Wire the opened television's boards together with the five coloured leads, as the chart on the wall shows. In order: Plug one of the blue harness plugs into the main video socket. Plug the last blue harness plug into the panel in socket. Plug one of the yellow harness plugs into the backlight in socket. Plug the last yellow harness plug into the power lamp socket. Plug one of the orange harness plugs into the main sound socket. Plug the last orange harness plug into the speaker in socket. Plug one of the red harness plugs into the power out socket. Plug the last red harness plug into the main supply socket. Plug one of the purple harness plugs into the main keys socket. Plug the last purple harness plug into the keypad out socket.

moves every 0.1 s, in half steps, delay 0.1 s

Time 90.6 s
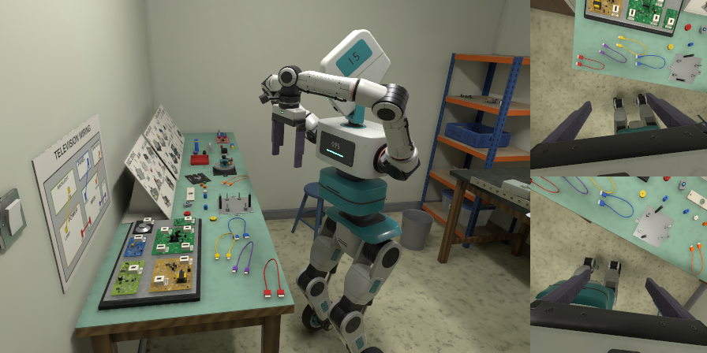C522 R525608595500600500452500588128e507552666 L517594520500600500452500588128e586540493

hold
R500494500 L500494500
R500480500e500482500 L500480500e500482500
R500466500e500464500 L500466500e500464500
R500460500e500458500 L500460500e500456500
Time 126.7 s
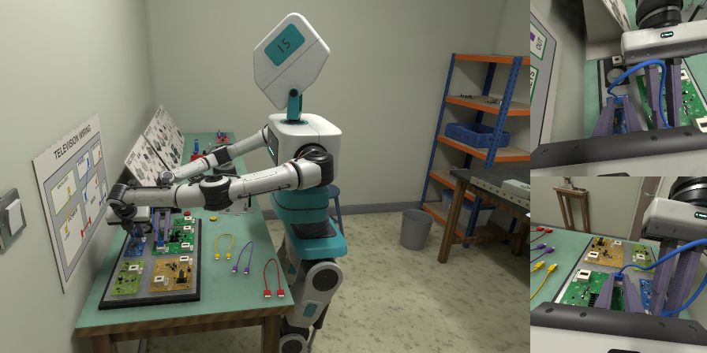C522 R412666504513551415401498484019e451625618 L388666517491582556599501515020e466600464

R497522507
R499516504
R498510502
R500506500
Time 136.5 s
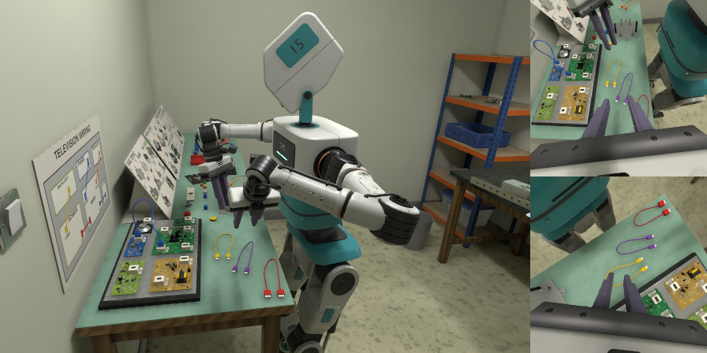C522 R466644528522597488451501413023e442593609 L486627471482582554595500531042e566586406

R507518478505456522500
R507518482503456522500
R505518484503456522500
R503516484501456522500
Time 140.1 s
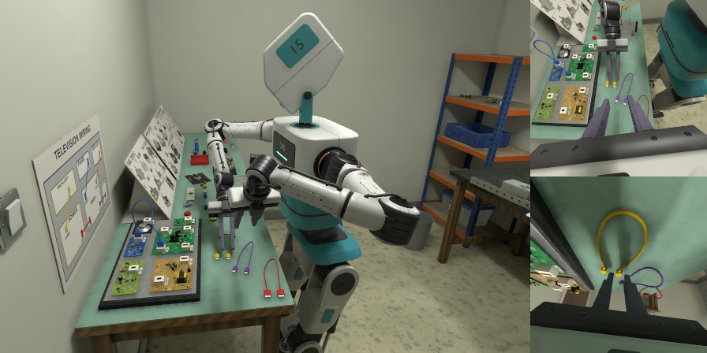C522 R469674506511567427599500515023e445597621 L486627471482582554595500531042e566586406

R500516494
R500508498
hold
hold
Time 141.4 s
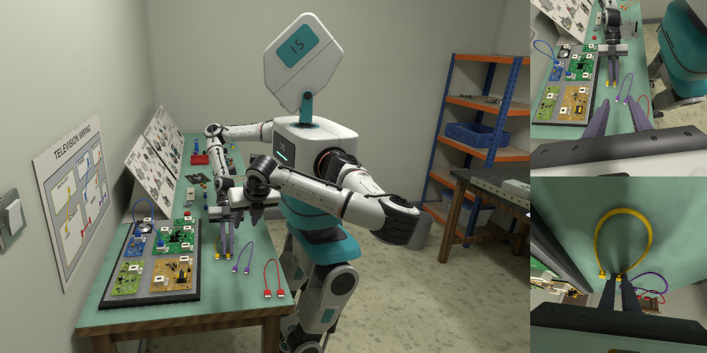C522 R470677504511567426599500515012e445601619 L486627471482582554595500531042e566586406

R500468500504500500500 L497508490
R496446496506504500500 L497512486
R491430490510510501500e493446486 L497514484
R485422485514520501500 L497516486
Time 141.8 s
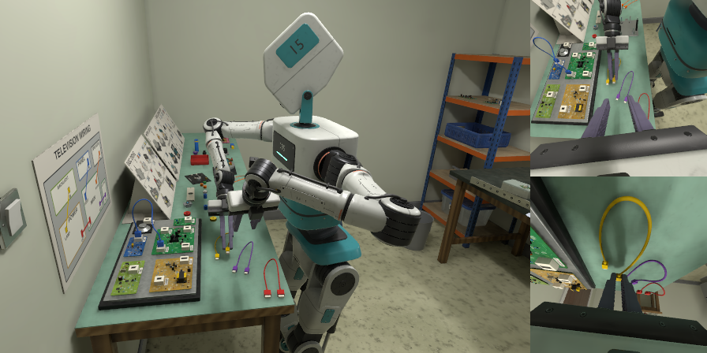C522 R469669503509569428599499512012e444594619 L485629469482582555595500531042e567587406

R477422479518528501500 L497516484
R468422472520538499500 L497516484
R462422466522544499500 L497516484
R460424468522546497500 L497516484
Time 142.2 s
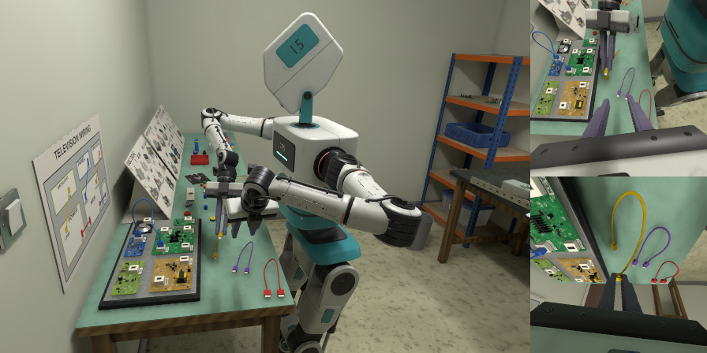C522 R463652498494579438599499488012e443581610 L485632465482582555595500531042e568587406

R460424470520548495500 L497516484
R462422474520548495500 L497516484
R465422478520548493500 L497516484
R467424484517548489500 L497516484
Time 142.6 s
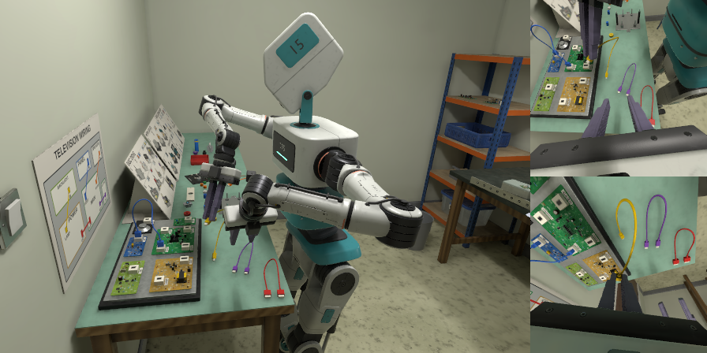C522 R455634492478588457589500453012e445565593 L484636462482582555595500531042e568588406

R472424494515546489500 L495516486
R476426503515546487500e530454458 L495516486
R481430511515548485500e530458462 L497516486
R485438517513548485500e526468468 L497518486
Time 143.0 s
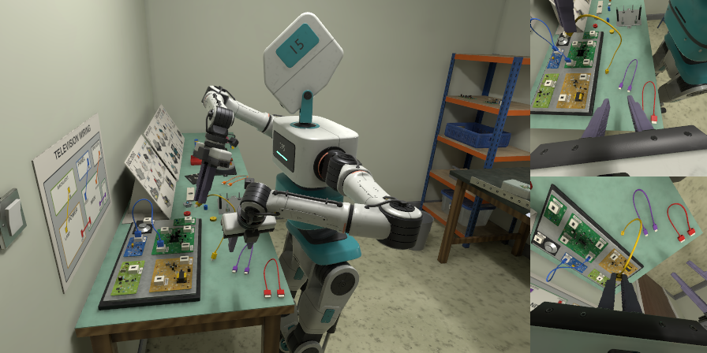C522 R449618492475594477566499425012e451555582 L483639459482582555595500531042e568588406

R487448521511546483500e523476475 L495518486500498500500
R489450523509546481500 L495518486
R489452523509548481500 L497516486
R493458520507548482500 L497518486
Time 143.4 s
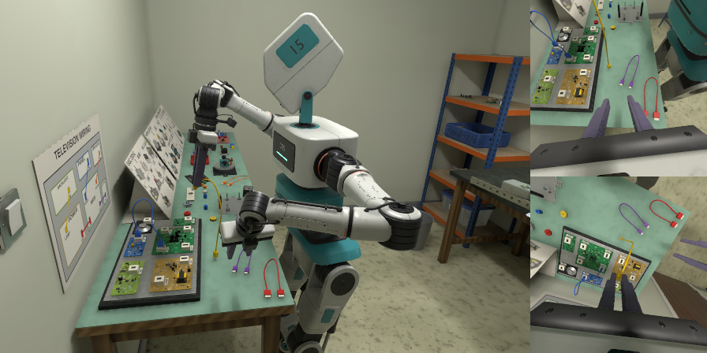C522 R446606496484598493535499406012e456549576 L482643456482582555595500532042e569589406

R497466514505546480500 L495518486
R502484506503546480500 L495518488
R508500498503548480500e505504484 L495518488
R515506487501548480500e503506484 L495520488
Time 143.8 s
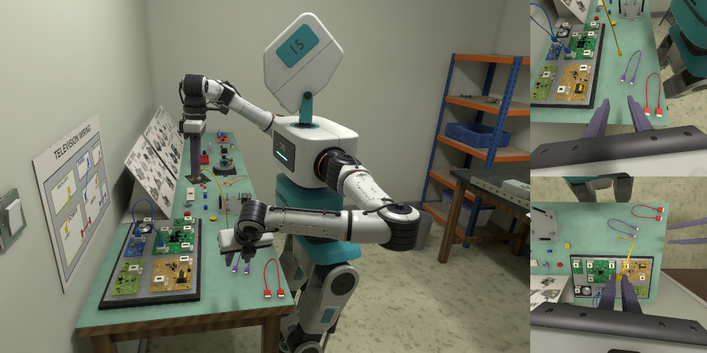C522 R446600499498600499499499400012e458549572 L481647453482582555595500532042e568590406

R521506477497546480500e499510486 L495520490
R524508468495546480500e499512488 L495520490
R528508464493546480500e498512492 L495518490
R532506460491548481500e494510500 L496520492500498500500
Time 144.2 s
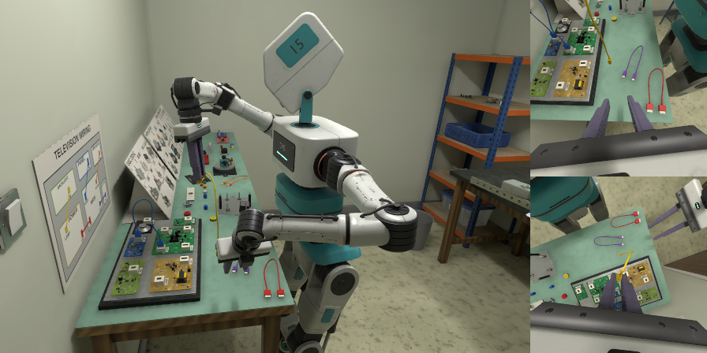C522 R451602493512599495464500407012e458550569 L480652451482582555595500532042e567590406

R532504460489548481500e490508509 L496520494
R534506458487546483500e489508517 L496520494
R536508458485546483500e489502523 L494520494
R536508460485548487500 L494522496
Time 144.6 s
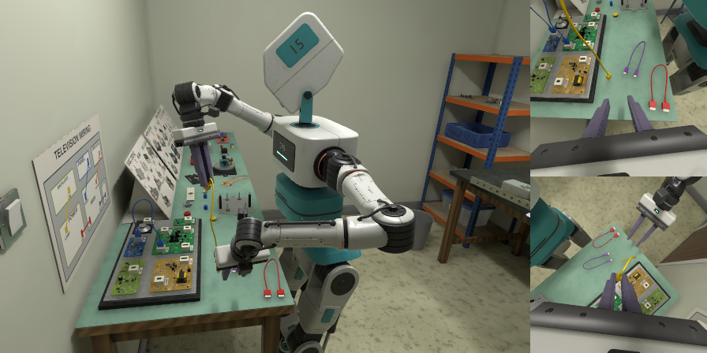C522 R458603484521596480433500426012e457552570 L479656449481582555595500533042e566590406

R534510464487548489500 L494522500
R532520472492544492500 L494522502
R527532478494540496500 L494520504
R519538487496532498500e505486512 L494520506
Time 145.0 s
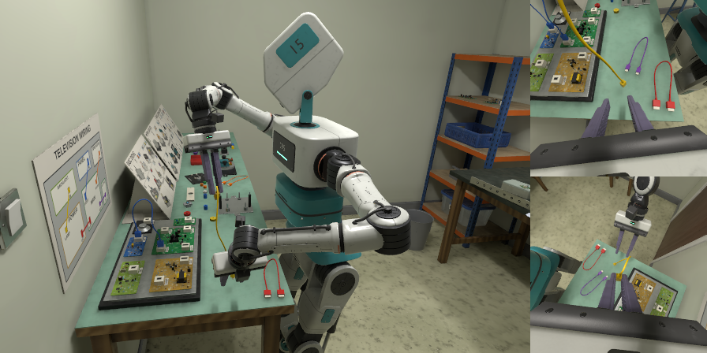C522 R466607477518592466412500453012e455551574 L478661449482582555595500533042e564591405

R514538493498522498500 L494518508
R508530498500512500500 L494514508
R504522500 L496510506
R500512500 L498504504
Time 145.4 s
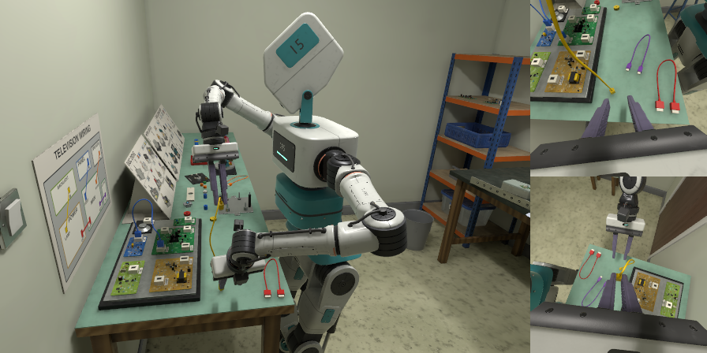C522 R468614475513592462406500467012e456549576 L477664451481582554595500533042e562592405

R500504502500500500500
hold
L500500500
hold
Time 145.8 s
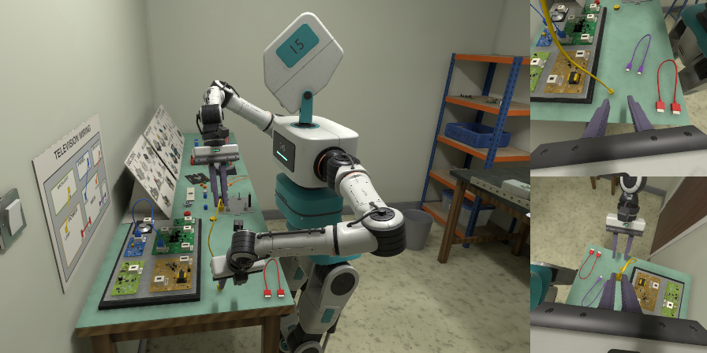C522 R468615476513592462406500467012e456550576 L477665451481582554595500533042e562592405

hold
hold
L498512502498488500492
L494524502496476498500
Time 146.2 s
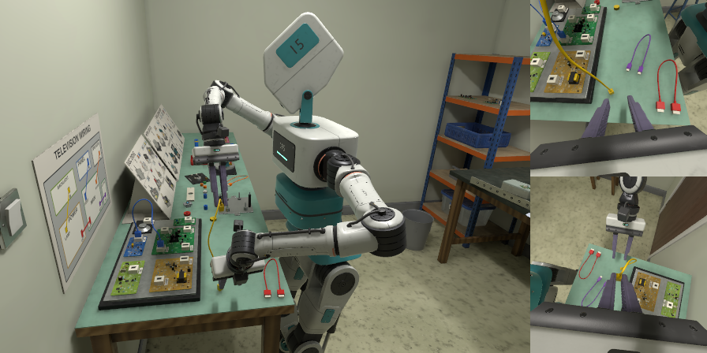C522 R468615476513592462406500467012e456550576 L476665451481582554594500534042e562592405

L494528506496468498500
L494526508496466498500
L493522512496464498500
L487520517496466498500
